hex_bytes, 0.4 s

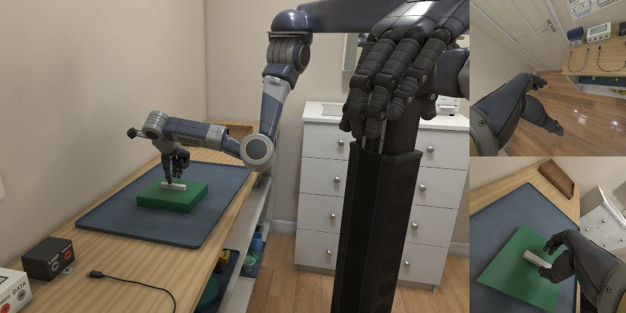R -205 456 1078, 0 100 0, 29 0 96, 34, tips 15 21 124, 24 70 125, 6 70 125, -10 42 59, -21 40 53. L 168 81 362, 0 100 0, 88 0 47, 96, tips 15 12 123, 21 -106 124, 4 -106 125, -12 -107 122, -28 -104 102. Base. Camera 542, 0 33 94, 100 0 0

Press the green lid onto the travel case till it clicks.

5F18244DD7FE8087FE9A08008008008008008008008008008027F68438017F883A800800800800800800000800800800800800800800800800800800800800800800800800800
